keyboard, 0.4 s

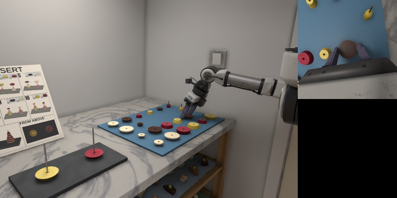R 189 323 965, -33 90 29, 68 1 73, 54. Base. Camera 352, 0 25 97, 100 -2 0

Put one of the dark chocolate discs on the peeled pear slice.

> a26 r38 s27 x1
